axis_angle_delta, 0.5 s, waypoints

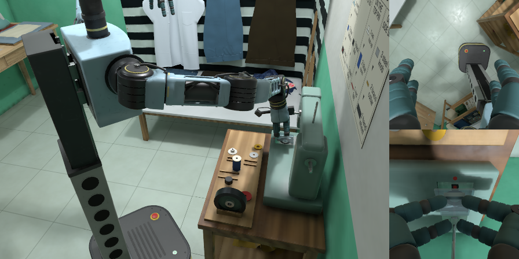R 613 -240 68, 15 -20 -97, 69 72 -4, 16, tips 19 -16 110, 19 17 109, -19 11 107, -19 -11 107. L 382 293 474, 0 0 -100, 0 -100 0, 112, tips 19 66 131, 19 -66 131, -19 -66 131, -19 66 131. Base. Camera -116 -927 819, 36 72 -59, 87 -48 -5

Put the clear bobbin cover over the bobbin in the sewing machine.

right position: -0.2 0.1 -0.6; rotation: -0.55 0.79 -0.26 1.9; gripper: 0.2; thumb: 0.0 0.4 -0.2; index: 0.0 -0.7 -0.4; middle: 0.0 0.0 0.1; ring: 0.0 0.0 0.1
left position: 0.0 0.0 0.0
base: 0.0 0.0 0.0
